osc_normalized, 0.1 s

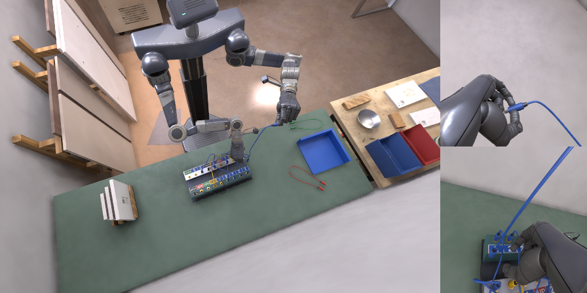R 552 88 1013, 17 19 -97, 89 -46 7, 15, tips 15 26 125, 15 67 126, 6 44 74, -10 40 66, -22 39 59. L 585 174 1433, 68 -47 -56, -50 26 -83, 2, tips 18 -34 106, 18 -56 108, 7 -46 62, -10 -43 55, -22 -42 51. Base. Camera 821 -166 2131, -32 13 -94, 35 94 1

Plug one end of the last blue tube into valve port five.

[-0.002, -0.003, -0.003, 0.000, 0.000, 0.000, 0.69, 0.000, 0.000, 0.000, 0.000, 0.000, 0.000, 0.000, 0.000, 0.000, 0.000, 0.000, 0.000, 0.000, 0.000, 0.000, 0.000, 0.000, 0.000, 0.000, 0.000, 0.000, 1.00, 0.000, 0.000, 0.000, 0.000, 0.000, 0.000, 0.000, 0.000, 0.000, 0.000, 0.000, 0.000, 0.000, 0.000, 0.000, 0.000, 0.000, 0.000]
